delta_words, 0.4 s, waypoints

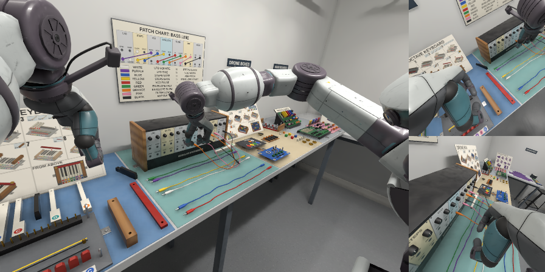R -17 322 706, -23 96 13, 76 10 65, 8, tips 24 38 133, 26 79 135, 9 55 92. L -214 214 344, 25 96 -9, 49 -21 -85, 8, tips 24 -38 133, 26 -79 135, 9 -55 93. Base. Camera 450, 3 36 93, 100 -7 0

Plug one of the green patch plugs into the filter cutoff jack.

R left 89 down 63 near 72 tipnear 3 ccw 1 tipright 3 close 1t499500500i500500500m500500500 L right 0 tipaway 0 close 1t500500500i499499500m500500500 B500500500
